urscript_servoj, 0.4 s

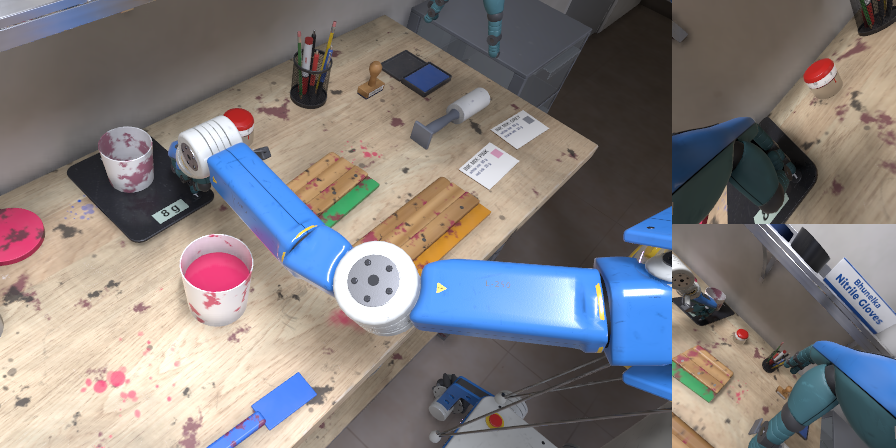R joints 97 48 -59 108 -106 98 -102, 534 -18 341, 0 0 -100, 100 0 0, 96, tips 15 -12 123, 21 106 124, 4 106 125. L joints 56 41 -37 47 64 -53 -6, 773 320 31, 1 0 -100, -98 21 -1, 0, tips 21 -44 80, 18 -46 123, 6 -44 75. Torso joints 658. Camera 204 733 786, 35 -55 -76, -74 -66 14
servoj([1.6986, 0.8365, -1.0222, 1.8917, -1.8573, 1.7106, -1.7782]) # right
rq_move(0) # right
set_thumb([0.015, -0.012, 0.123]) # right
set_index([0.021, 0.106, 0.124]) # right
set_middle([0.004, 0.106, 0.125]) # right
servoj([0.9843, 0.7200, -0.6510, 0.8216, 1.1094, -0.9182, -0.0984]) # left
rq_move(255) # left
set_thumb([0.021, -0.044, 0.080]) # left
set_index([0.018, -0.046, 0.123]) # left
set_middle([0.006, -0.044, 0.075]) # left
set_torso([0.658])

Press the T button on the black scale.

servoj([1.7004, 0.8371, -1.0209, 1.8960, -1.8559, 1.7134, -1.7744]) # right
servoj([0.9160, 0.8751, -0.5960, 1.0941, 1.1240, -1.0149, 0.0596]) # left
set_thumb([0.021, -0.045, 0.081]) # left
set_index([0.017, -0.049, 0.125]) # left
set_middle([0.006, -0.043, 0.075]) # left
